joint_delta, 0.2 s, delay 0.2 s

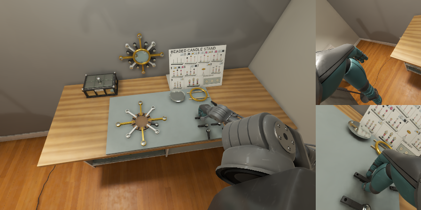R joints -61 12 43 115 20 -40 42, 108 -615 35, 0 0 -100, 50 -86 0, 11, tips 15 28 124, 15 65 125, 6 44 74, -10 40 66. L joints 77 37 -58 111 53 -100 60, 548 119 442, 0 0 -100, -100 0 0, 96, tips 15 12 123, 21 -106 124, 4 -106 125, -13 -107 122. Torso joints 540. Base. Head -68 54. Camera 188 -68 815, 22 -55 -81, -93 -38 0

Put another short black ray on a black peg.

R503500498495498502499489t500509500i500492500m500500500r500500499 B500500500
